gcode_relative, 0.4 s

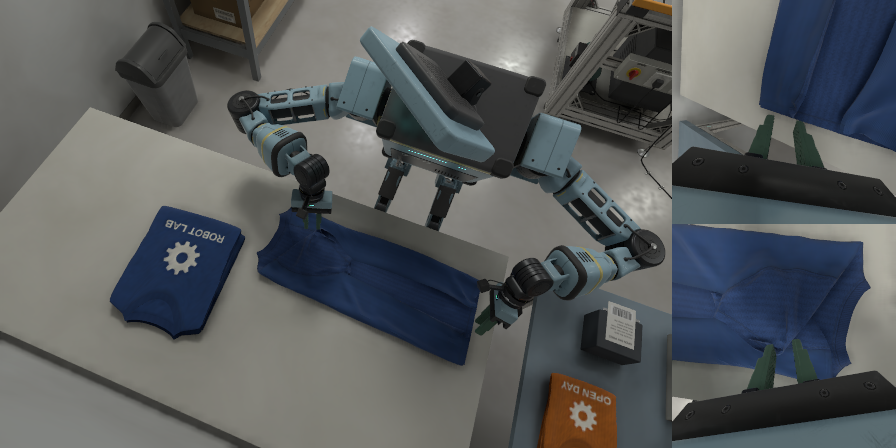R 393 -270 93, 26 10 -96, 33 -95 -1, 24. L 495 267 87, 49 -18 -85, -87 0 -49, 28. Base. Camera 843 -62 1159, -41 -12 -91, -37 93 4

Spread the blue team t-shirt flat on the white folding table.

T1 G91 G1 X13.5 Y11.4 Z-20.2 A-1.6 B6.1 C-11.6 S21.0
